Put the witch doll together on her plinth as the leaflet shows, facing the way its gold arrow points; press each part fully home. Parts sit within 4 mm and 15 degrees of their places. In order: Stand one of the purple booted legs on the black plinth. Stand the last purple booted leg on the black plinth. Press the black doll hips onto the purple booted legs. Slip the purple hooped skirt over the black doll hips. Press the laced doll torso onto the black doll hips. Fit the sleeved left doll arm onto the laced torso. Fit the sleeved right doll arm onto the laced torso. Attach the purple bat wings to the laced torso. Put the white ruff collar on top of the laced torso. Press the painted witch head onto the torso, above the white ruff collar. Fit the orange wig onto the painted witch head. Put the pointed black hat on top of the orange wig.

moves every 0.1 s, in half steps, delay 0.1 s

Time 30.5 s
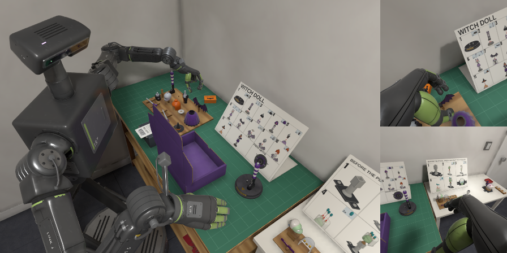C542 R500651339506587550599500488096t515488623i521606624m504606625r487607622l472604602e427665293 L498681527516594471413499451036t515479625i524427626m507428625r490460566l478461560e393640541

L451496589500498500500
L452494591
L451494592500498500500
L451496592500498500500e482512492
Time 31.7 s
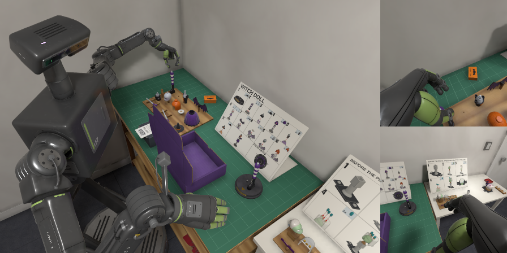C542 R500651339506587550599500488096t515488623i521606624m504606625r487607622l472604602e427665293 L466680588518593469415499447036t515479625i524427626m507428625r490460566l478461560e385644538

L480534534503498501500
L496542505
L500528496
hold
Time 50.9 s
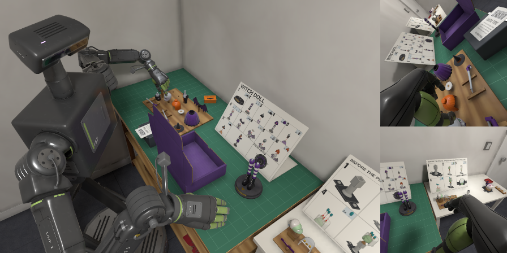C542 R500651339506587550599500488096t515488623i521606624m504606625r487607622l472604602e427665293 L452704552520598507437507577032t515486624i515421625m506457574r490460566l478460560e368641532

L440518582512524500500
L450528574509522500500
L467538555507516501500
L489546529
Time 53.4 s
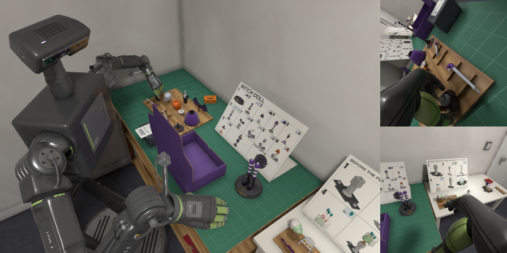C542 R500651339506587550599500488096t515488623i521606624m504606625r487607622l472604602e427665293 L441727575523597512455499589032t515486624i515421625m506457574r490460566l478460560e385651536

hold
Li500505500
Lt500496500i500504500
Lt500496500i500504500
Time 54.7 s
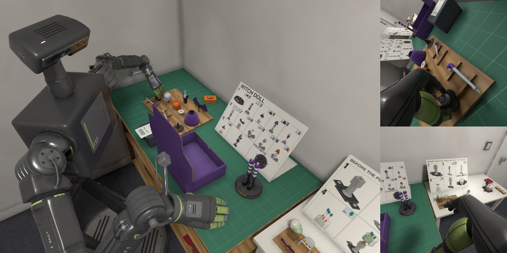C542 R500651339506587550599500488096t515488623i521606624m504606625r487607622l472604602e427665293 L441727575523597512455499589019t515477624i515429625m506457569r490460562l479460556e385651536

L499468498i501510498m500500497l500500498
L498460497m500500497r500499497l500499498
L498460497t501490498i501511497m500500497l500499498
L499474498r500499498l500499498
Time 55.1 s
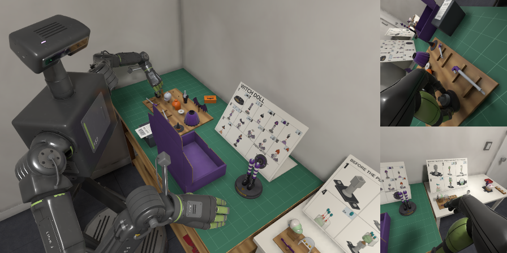C542 R500651339506587550599500488096t515488623i521606624m504606625r487607622l472604602e427665293 L441720575523597512455499589019t515477624i515430625m506456565r490459558l479460553e383648536

Lt501489498m500499498r500499498
Ll500499499
Lm500499499r499499499
L499492498r499498499
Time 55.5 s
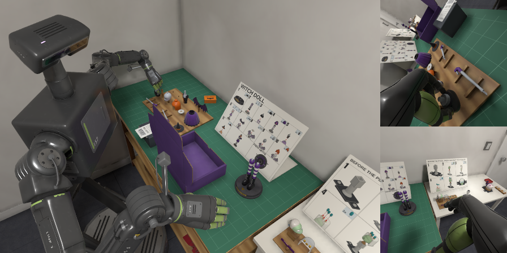C542 R500651339506587550599500488096t515488623i521606624m504606625r487607622l472604602e427665293 L441718575523597512455499589019t515477624i515430625m506456563r490458556l478459551e382647536

L499466498
L501436497
L501412497498498501500
L501398497498496501500t501488498i502511498
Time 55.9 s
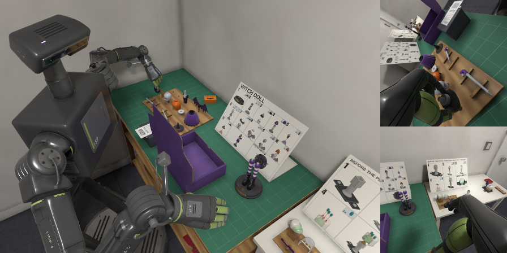C542 R500651339506587550599500488096t515488623i521606624m504606625r487607622l472604602e427665293 L441709575522597512455499589019t515477624i515430625m506455563r490457556l478458551e380644536

L505392493t500487497i502512497
L511392487500498500500t501485497i503514497
L525400475498496501500t501484496i502516496
L538410461498496501500t501482496i502517496
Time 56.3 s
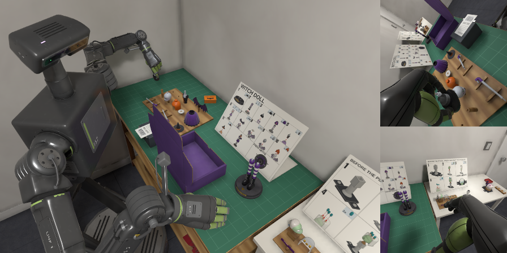C542 R500651339506587550599500488096t515488623i521606624m504606625r487607622l472604602e427665293 L443686573522597512453499588019t515476624i516430625m506455563r490457556l478458551e376636536

L552428446
L564448434500496500500t502483496
L571468426498496501500
L573484422
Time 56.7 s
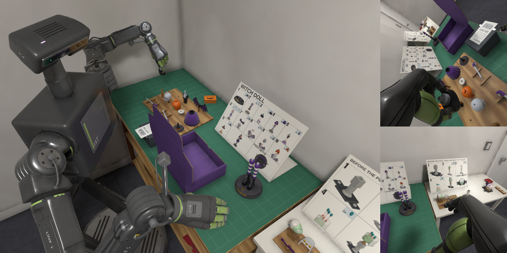C542 R500651339506587550599500488096t515488623i521606624m504606625r487607622l472604602e427665293 L455672561521597513450499587018t514476624i515430625m506455563r490457556l478458551e376632536

L575494421499498498500
L576498423499496498500
L575498421
L575498421498498501500
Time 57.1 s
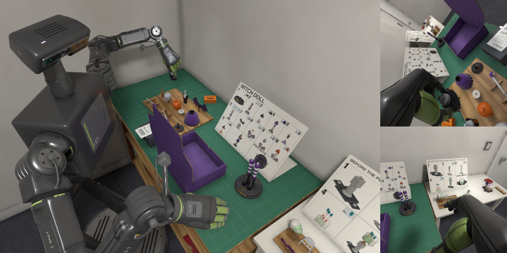C542 R500651339506587550599500488096t515488623i521606624m504606625r487607622l472604602e427665293 L472671544520597512449500586018t515476624i515430625m506455563r490457556l478458551e382631539

L573498422
L573498422499496498500
L573498422
L572496421499498498500
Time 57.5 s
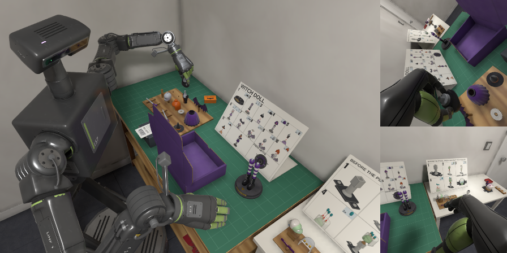C542 R500651339506587550599500488096t515488623i521606624m504606625r487607622l472604602e427665293 L489671527519597512447500585018t515476624i515430625m506455563r490457556l478458551e394629542

L571496419500498500500
L569498418500498500500
L566498417499498498500
L562496415499496498500
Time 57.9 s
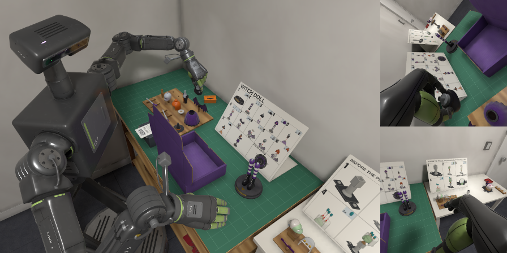C542 R501651339506587550599500488096t515488623i521606624m504606625r487607622l472604602e427665293 L505671509518598512446500584018t515476624i515430625m506455563r490457556l478458551e411627542

L558496410
L557498409500498500500
L553498406500498500500
L549496404499496498500
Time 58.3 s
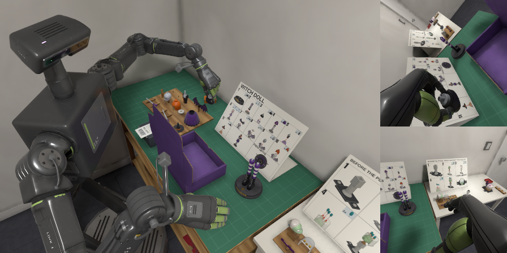C542 R500651339506587550599500488096t515488623i521606624m504606625r487607622l472604602e427665293 L519671490517598512444500583018t515476624i515430625m506455563r490457556l478458551e429627539

L545496404
Re502500499 L542498403498498501500e580492458
L542498403498498501500
L544496402499498498500
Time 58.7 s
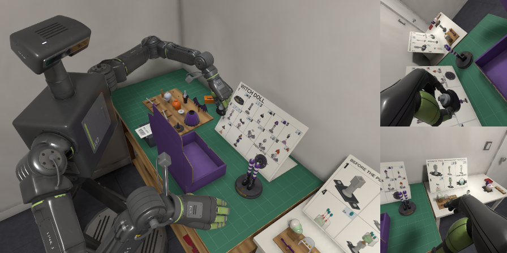C542 R501651339506587550599500488096t515488623i521606624m504606625r487607622l472604602e427665293 L530671469517598512442500581018t515476624i515430625m506455563r490457556l478458551e448627531

L544496402499498498500
L542498403500496500500
L542498403e566490426
L542498403499498498500
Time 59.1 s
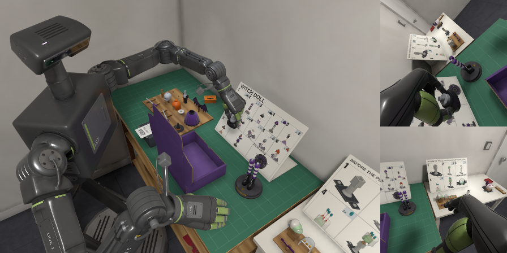C542 R501651339506587550599500488096t515488623i521606624m504606625r487607622l472604602e427665293 L540671447516598512440500580018t515476624i515430625m506455563r490457556l478458551e464626517

L543496405499498498500
L542498403
L542498403499496498500
L542500408
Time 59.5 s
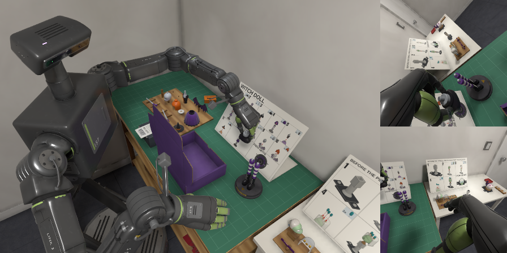C542 R500651338506587550599500488096t515488623i521606624m504606625r487607622l472604602e427665293 L550671425516598512439500579018t515476624i515430625m506455563r490457556l478458551e477625499

L536512420500498500500e527502409
L526528440
L515538469
L502542492
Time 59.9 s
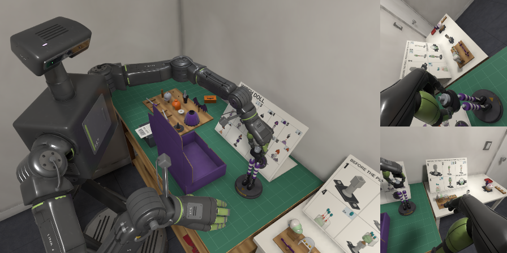C542 R500651338506586550599500488096t515488623i521606624m504606625r487607622l472604602e427665293 L558675409515598512438500578018t515476624i515430625m506455563r490457556l478458551e484626479

L497526504
L497508504497500499500
hold
hold
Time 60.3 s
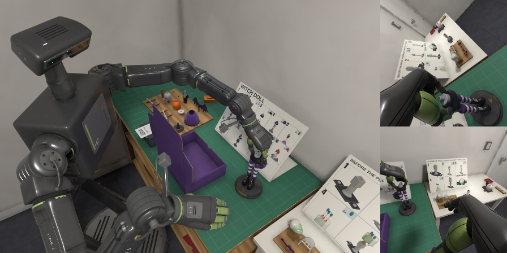C542 R500651339506587550599500488096t515488623i521606624m504606625r487607622l472604602e427665293 L558680408515598511438501578018t515476624i515430625m506455563r490457556l478458551e484629477

hold
L497498504
L497498506
L496498509
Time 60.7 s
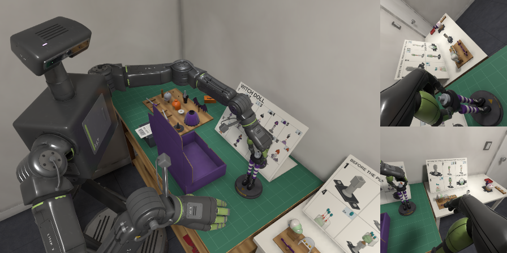C542 R500651338506586550599500488096t515488623i521606624m504606625r487607622l472604602e427665293 L558680408515598511438501578018t515476624i515430625m506455563r490457556l478458551e484629477

hold
hold
hold
L497502502500498500500
L497508502501496502500
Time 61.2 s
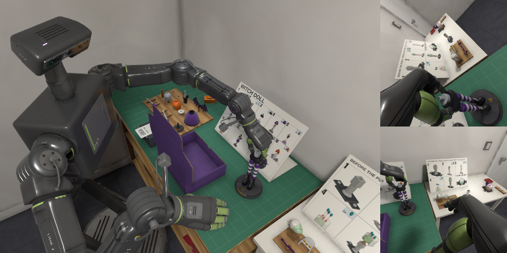C542 R500651338506586550599500488096t515488623i521606624m504606625r487607622l472604602e427665293 L558680409515598511438501578018t515476624i515430625m506455563r490457556l478458551e484630478

L497514502
L497514502
L497508504
hold
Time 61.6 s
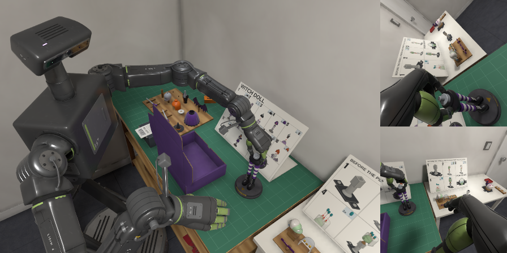C542 R500651338506586550599500488096t515488623i521606624m504606625r487607622l472604602e427665293 L558683409514598512436500577018t515476624i515430625m506455563r490457556l478458551e484631478

hold
hold
hold
hold
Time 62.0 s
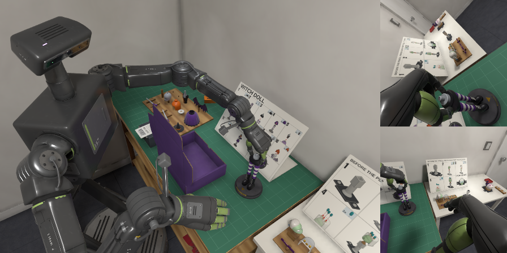C542 R500651338506586550599500488096t515488623i521606624m504606625r487607622l472604602e427665293 L558684409514598512436500577018t515476624i515430625m506455563r490457556l478458551e484631478

L498496501
hold
hold
hold
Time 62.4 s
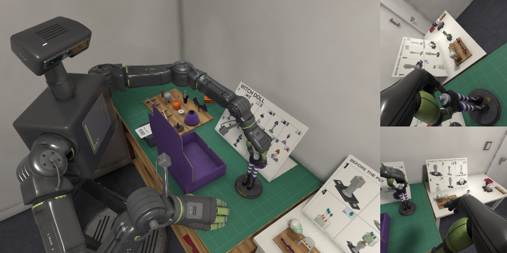C542 R500651338506586550599500488096t515488623i521606624m504606625r487607622l472604602e427665293 L558683409514598512436500577018t515476624i515430625m506455563r490457556l478458551e484631478

L498504501
L497508502
L497510502
L499508503
hold
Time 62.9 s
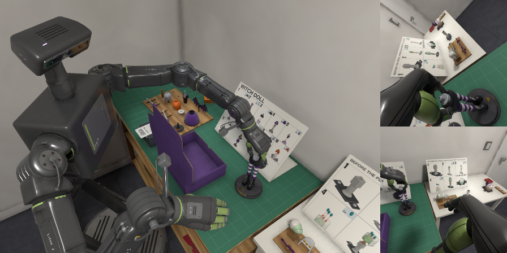C542 R500651338506587550599500488096t515488623i521606624m504606625r487607622l472604602e427665293 L558685409514598512436500577018t515476624i515430625m506455563r490457556l478458551e484632478

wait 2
L497500502t501487497i502513497
L497496502t500496499i500504499
Lt500501500i500499500
L497492502t500503500i500497500
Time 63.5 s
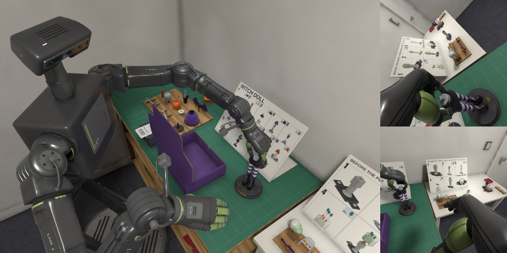C542 R501651338506587550599500488096t515488623i521606624m504606625r487607622l472604602e427665293 L558685409514598512436500577020t515477624i515429625m506455563r490457556l478458551e484632477

L493472499t500505500i500495500
L492450498t500508500i500492500m500501505r500502504l501502502
L491442496t500506500i500495500m500502507r500501503l500501503
L492450498t500503500m500502507r500502507l501502506e502472495
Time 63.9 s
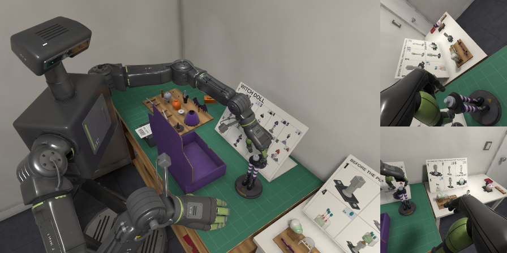C542 R500651338506586550599500488096t515488623i521606624m504606625r487607622l472604602e427665293 L557678408515598512436500577029t514484624i515422625m506456566r490458558l478459552e484629478

L496468500m500500506r500500504
L497488502m500499504r500500504l500500502
Lm500499503r500500502l500500502
Lr500500502
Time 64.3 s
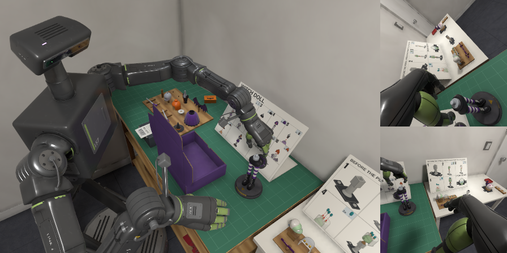C542 R500651338506586550599500488096t515488623i521606624m504606625r487607622l472604602e427665293 L556673408515598512436500577031t514485624i515422625m506457573r490459563l478460557e484625478

Lr500501502
Lt501502501i501496501m500500505r500501503l501500501
Lt500511501i502487501m499498520r500503513l501502506
Lt500520500i504482500m498478541r498488541l501500526
Lt500522498i505479498m498445544r497458553l497476546
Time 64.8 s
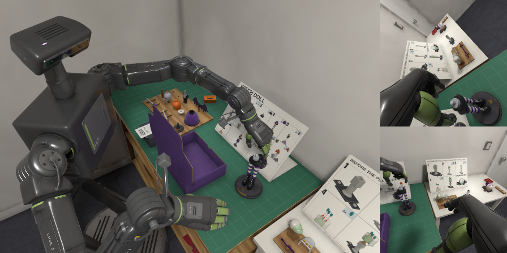C542 R500651338506586550599500488096t515488623i521606624m504606625r487607622l472604602e427665293 L556673408514598512436500577043t515492625i516412626m505456589r490462575l479463563e484625478

Lt501516498m499447528r498436539l492441538
Li502492498m500465508r500453515l492438515
Lm500483499r501474500l496464497
Lr500489498l500488495
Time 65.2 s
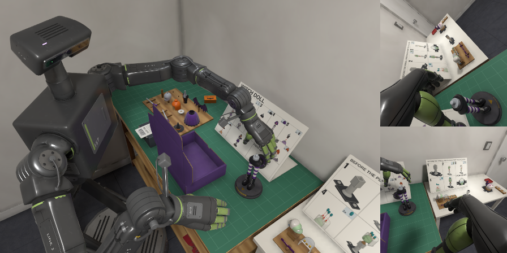C542 R500651338506586550599500488096t515488623i521606624m504606625r487607622l472604602e427665293 L556673408514598512436500577096t515511623i521395624m504400626r488402624l472404606e484625478

Ll501495497
Lm500499500
hold
L496498505500498500500t500494501i500506501m500506500r500504500l499501501
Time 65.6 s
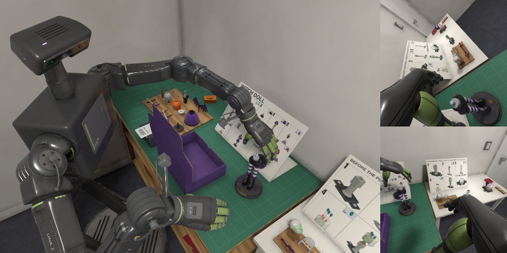C542 R500651338506586550599500488096t515488623i521606624m504606625r487607622l472604602e427665293 L556673408514598512436500577096t515512623i521394624m504394625r488394622l473398603e484625478

L491504525497492499500
L486510553494484501500i500504501m500501500r500505500
L480516580491478500500m500502501
L478518595489472501500m500502500
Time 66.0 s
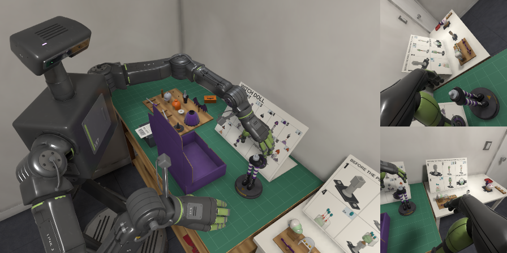C542 R500651338506586550599500488096t515488623i521606624m504606625r487607622l472604602e427665293 L554675415513599510430502571092t516506624i521400625m504398625r488399622l472400605e483626484

L473520600488470502500m500502500e462508588
L472522598488470502500e459506582
L474520597488470502500
L475522599488468502500
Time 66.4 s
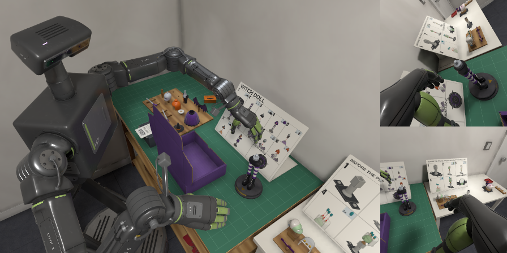C542 R500651339506587550599500488096t515488623i521606624m504606625r487607622l472604602e427665293 L549680437511599503416507553091t516506624i521400625m504400625r488400622l472400605e474628504

L475520599488468502500
L472522598488470502500
L467522596488470502500
L460522593488468502500e437502556
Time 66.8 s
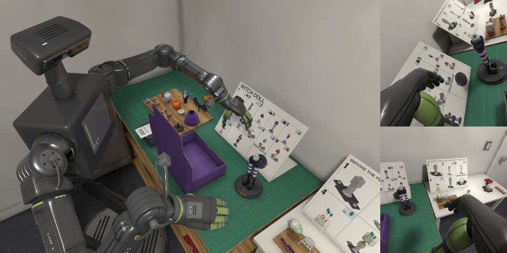C542 R500651339506587550599500488096t515488623i521606624m504606625r487607622l472604602e427665293 L543685458509599496405510531091t516506624i521400625m504400625r488400622l472400605e462631519

L457520591489468501500
L452520586489470501500
L447520585488470502500
L441522583488470502500
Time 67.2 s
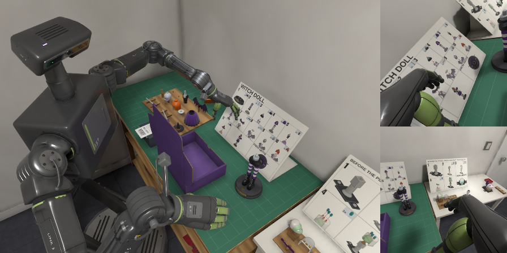C542 R500651339506587550599500488096t515488623i521606624m504606625r487607622l472604602e427665293 L533690478510599489401511506091t516506624i521400625m504400625r488400622l472400605e447632531

L437522579488470502500
L433520577489468504500
L431520573489468504500
L428520572488470502500
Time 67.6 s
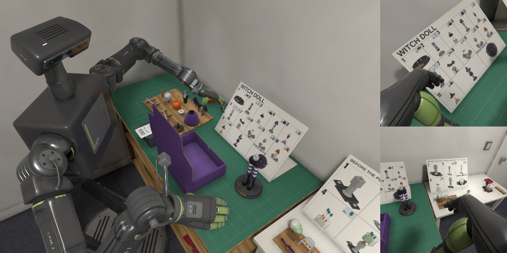C542 R500651339506587550599500488096t515488623i521606624m504606625r487607622l472604602e427665293 L519695495512598482402509481091t516506624i521400625m504400625r488400622l472400605e429632539

L428520572488470502500
L429520574489470501500
L431522573489470501500
L432522570488470502500
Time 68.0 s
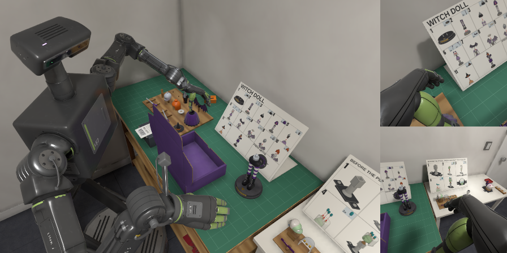C542 R500651339506587550599500488096t515488623i521606624m504606625r487607622l472604602e427665293 L504700511516596476409505459091t516506624i521400625m504400625r488400622l472400605e411628542

L437530560488472502500
L449540549492476502500
L471546526497486502500
L492546502
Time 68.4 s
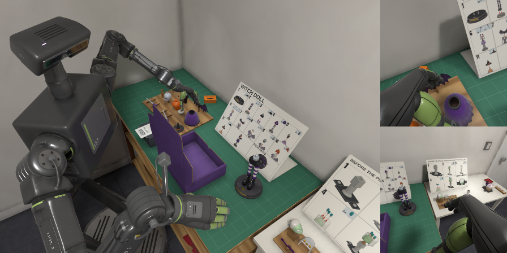C542 R500651339506587550599500488096t515488623i521606624m504606625r487607622l472604602e427665293 L492708523520594472419500441091t515506624i521400625m504400625r488400622l472400605e400624542

L502530495500500500500
L503508496
hold
hold
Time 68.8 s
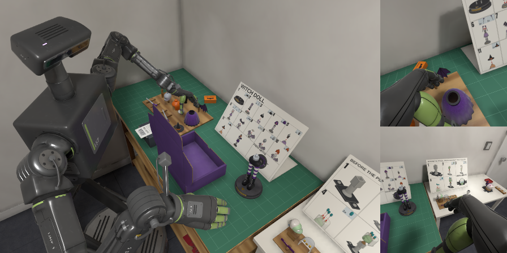C542 R501651339506587550599500488096t515488623i521606624m504606625r487607622l472604602e427665293 L492714523520594472419499441091t516506624i521400625m504400625r488400622l472400605e403626542

hold
hold
L499498498
L500498496
hold
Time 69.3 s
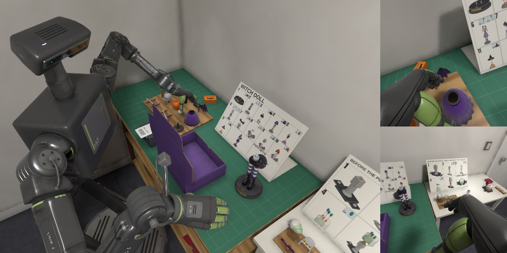C542 R500651339506587550599500488096t515488623i521606624m504606625r487607622l472604602e427665293 L492714523520594472419499441091t515506624i521400625m504400625r488400622l472400605e403626542

hold
hold
L502512495
L505526493
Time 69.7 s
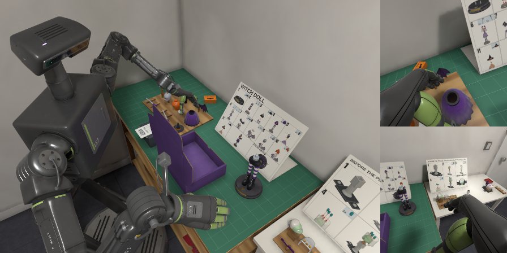C542 R500651339506587550599500488096t515488623i521606624m504606625r487607622l472604602e427665293 L493714522520594472419499441091t515506624i521400625m504400625r488400622l472400605e403626542

L507532492
L506532490
L504528491
L503522494
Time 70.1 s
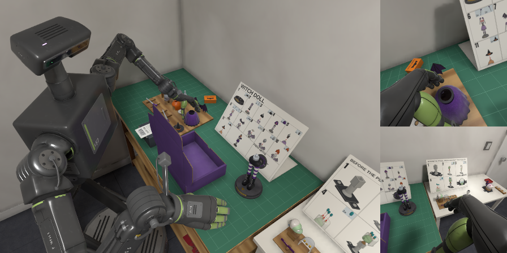C542 R501651339506587550599500488096t515488623i521606624m504606625r487607622l472604602e427665293 L494722520520594472419499441091t516506624i521400625m504400625r488400622l472400605e409629542

L502510495
L499502498
hold
Lt499493500i500506500m500505500r500504500l501503501
hold
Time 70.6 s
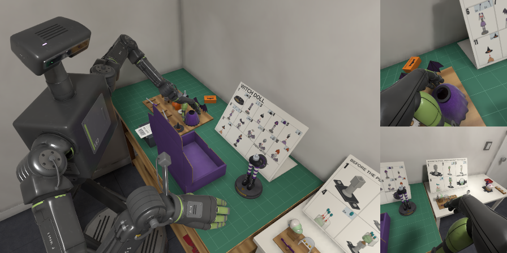C542 R500651339506587550599500488096t515488623i521606624m504606625r487607622l472604602e427665293 L495724520520594472419499441091t515506624i521400625m504400625r488400622l472400605e412630542

Lt500494500i500505500m500505500r500504500l500501501
Lt500494500i500505500m500505500r500504500l500505502
Lt500493500i500506500m500505500r500504500l500515504
Lt500494500i500505500m500505500r500504500l500502501
